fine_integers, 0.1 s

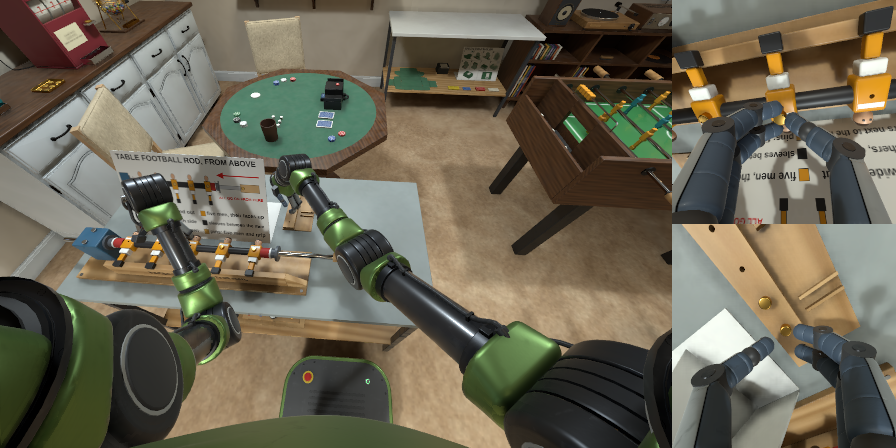R 659 217 846, 0 0 -100, -51 -86 0, 19, tips 0 -19 145, 12 18 146, -12 18 147. L 455 494 915, -2 -8 -100, 27 96 -8, 1, tips 0 9 145, 12 -10 146, -12 -8 146. Base. Camera 106 7 1543, 57 4 -82, 6 -100 0
65907,21657,84641,30274,-8291,4,1946,0,-1878,14497,1151,1777,14628,-1152,1781,14684,45546,49427,91510,-4306,-30986,1299,108,0,911,14456,1151,-1045,14615,-1151,-770,14604,0,0,0

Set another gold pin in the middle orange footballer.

65903,21663,84635,30274,-8291,2,1978,0,-1898,14503,1152,1806,14637,-1151,1812,14714,45551,49418,90798,-4324,-30980,1280,0,0,173,14122,1152,-254,14316,-1151,-228,14358,5,-15,-3
